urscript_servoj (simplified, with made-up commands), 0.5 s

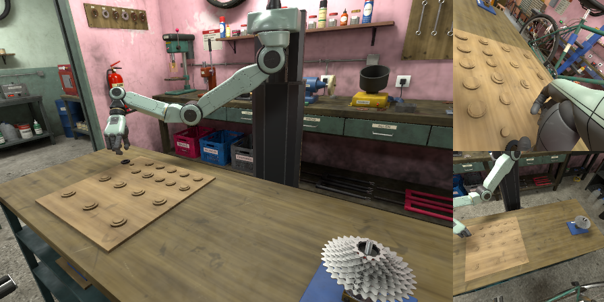R joints 72 53 58 41 -111 -81, 396 -577 71, 2 1 -100, 91 41 3, 29, tips 22 22 129, 22 90 130, 8 52 89, -13 49 79. Torso joints 525. Base. Camera 1150 226 450, -86 -36 -37, -36 93 -5
servoj([1.2621, 0.9290, 1.0185, 0.7217, -1.9329, -1.4167])
rq_move(190)
set_thumb([0.022, 0.022, 0.129])
set_index([0.022, 0.090, 0.130])
set_middle([0.008, 0.052, 0.089])
set_ring([-0.013, 0.049, 0.079])
set_torso([0.525])
set_base([0.000, 0.000, 0.0000])

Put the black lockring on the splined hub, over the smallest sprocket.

servoj([1.2986, 0.9638, 0.8764, 0.6893, -1.8555, -1.4978])
rq_move(191)
set_thumb([0.022, 0.023, 0.129])
set_middle([0.008, 0.052, 0.088])
set_base([0.000, 0.000, 0.0001])
